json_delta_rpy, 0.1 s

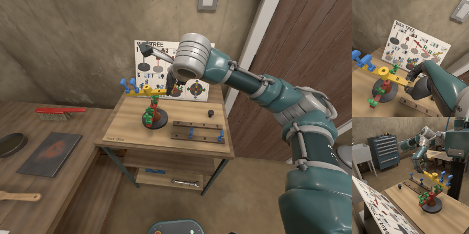R 538 -14 1074, 11 29 -95, 98 -19 6, 12, tips 15 31 124, 23 58 125, 7 59 122, -10 43 56, -22 42 51. Camera 132 -9 1377, 66 -5 -75, -8 -100 0

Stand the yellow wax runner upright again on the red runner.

{"arm": {"position": {"x": 2.5, "y": 0.2, "z": -5.5}, "grip": 0.00}}
